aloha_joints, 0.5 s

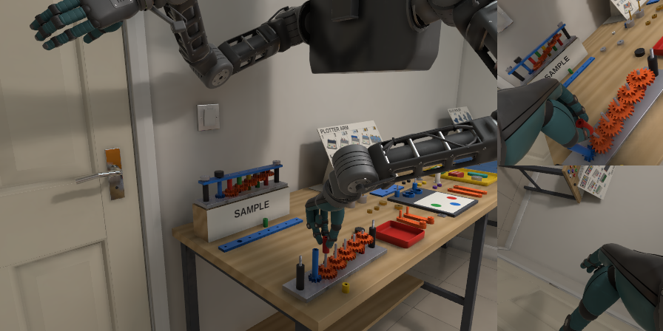R joints 63 11 -46 79 0 -80 -29, 744 -135 534, 53 -72 -44, 75 64 -15, 96, tips 15 -12 123, 21 106 124, 4 106 125, -13 107 122. L joints 20 46 -58 101 81 -61 -76, 326 130 100, -2 -3 -100, 33 94 -3, 8, tips 15 -34 124, 23 -58 126, 6 -57 125, -10 -42 57. Torso joints 634. Base. Camera 923 579 451, -62 -75 -23, -77 64 -2
[0.352, 0.801, -1.013, 1.764, 1.422, -1.068, -1.330, 0.09, 0.015, -0.034, 0.124, 0.023, -0.058, 0.126, 0.006, -0.057, 0.125, -0.010, -0.042, 0.057, 1.102, 0.185, -0.796, 1.384, -0.005, -1.390, -0.512, 1.00, 0.015, -0.012, 0.123, 0.021, 0.106, 0.124, 0.004, 0.106, 0.125, -0.013, 0.107, 0.122, 0.634, 0.000, 0.000, 0.000]

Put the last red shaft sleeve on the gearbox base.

[0.335, 0.751, -1.028, 1.662, 1.417, -1.037, -1.402, 0.00, 0.016, -0.040, 0.122, 0.023, -0.054, 0.125, 0.006, -0.054, 0.124, -0.010, -0.042, 0.058, 1.102, 0.185, -0.796, 1.384, -0.005, -1.390, -0.512, 1.00, 0.015, -0.012, 0.123, 0.021, 0.106, 0.124, 0.004, 0.106, 0.125, -0.013, 0.107, 0.122, 0.634, 0.000, 0.000, 0.000]
